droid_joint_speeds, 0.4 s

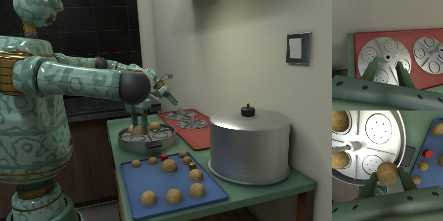R joints 89 22 -89 109 116 -111 96, 420 -50 95, 0 -1 -100, 44 -90 1, 51. L joints 94 48 -104 61 116 -39 -5, 704 383 85, 60 -22 -77, -35 -94 0, 44. Torso joints 298. Base. Camera 279 -996 399, 25 94 -24, 96 -27 -6

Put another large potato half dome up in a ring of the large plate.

[-0.13, -0.27, -0.01, -0.17, -0.15, 0.00, -0.06, 0.62, 0.01, 0.00, 0.00, 0.01, 0.00, 0.00, 0.00, 0.60, -0.002, 0.000, 0.000, 0.000]
